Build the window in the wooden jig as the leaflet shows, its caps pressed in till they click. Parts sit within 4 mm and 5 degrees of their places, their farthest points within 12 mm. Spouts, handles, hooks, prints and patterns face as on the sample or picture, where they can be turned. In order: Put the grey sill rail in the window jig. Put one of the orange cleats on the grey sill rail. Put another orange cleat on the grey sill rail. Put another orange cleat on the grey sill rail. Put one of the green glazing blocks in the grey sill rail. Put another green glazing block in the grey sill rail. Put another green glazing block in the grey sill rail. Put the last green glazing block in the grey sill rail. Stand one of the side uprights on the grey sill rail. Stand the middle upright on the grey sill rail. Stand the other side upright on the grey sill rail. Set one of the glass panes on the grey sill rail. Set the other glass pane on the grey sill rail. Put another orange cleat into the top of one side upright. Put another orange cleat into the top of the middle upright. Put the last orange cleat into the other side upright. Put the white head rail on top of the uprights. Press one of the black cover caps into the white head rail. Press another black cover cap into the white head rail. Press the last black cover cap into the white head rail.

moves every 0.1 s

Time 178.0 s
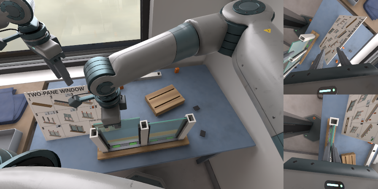C553 R478627310500600500485500599006e559542332 L426602347500600500420500560052e351546309 E514554

R501542498
R501534498
R502528498
R501522498
R501517498
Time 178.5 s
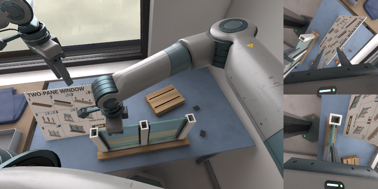C553 R478641310500600500485500599006e557552332 L426602347500600500420500560052e352546309 E514554

hold
hold
R501500499
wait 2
R501499499
R501500499500500500514
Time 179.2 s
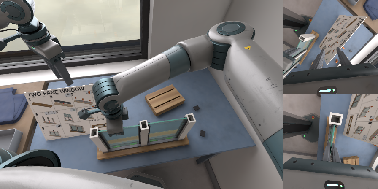C553 R478642310500600500485500599006e557554332 L426602347500600500420500560052e351546309 E514554

hold
hold
R501499498
hold
hold
